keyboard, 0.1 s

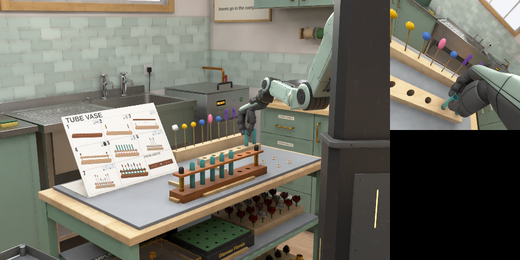R 230 483 2109, -4 100 5, -56 -7 82, 8, tips 19 43 148, 31 69 150, 8 70 150, -13 49 76. Base. Camera 592, 0 22 98, 100 1 0

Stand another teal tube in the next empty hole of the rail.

> r15 w1 x8 ring 0 0 -1
